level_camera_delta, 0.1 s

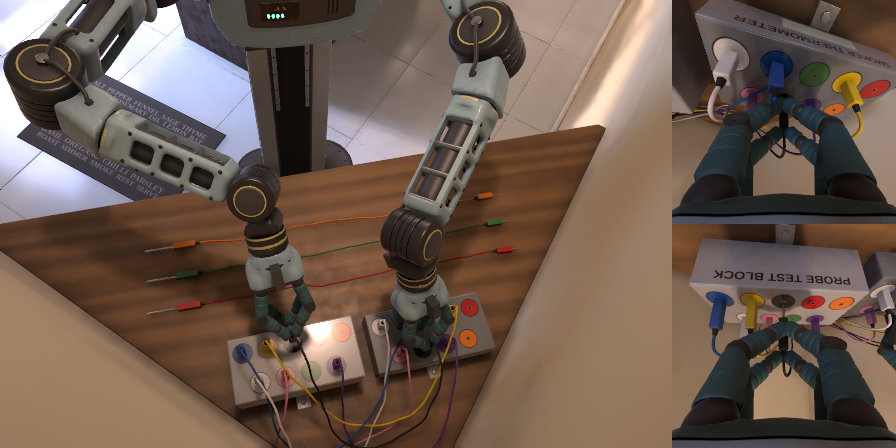R -36 764 178, 21 72 -66, 95 -1 30, 0, tips 19 -3 131, 19 7 132, -19 7 131, -19 -8 131. L 186 812 176, 23 88 -42, 89 -1 46, 0, tips 19 4 131, 19 -5 133, -19 -8 131, -19 8 131. Base. Camera 906, 5 91 42, 100 -5 0

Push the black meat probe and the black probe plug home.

R500500500t500521487i500468478m500471481r500530481 L500498501500500500500t500479488i500534476m500530481r500470481 B500500500
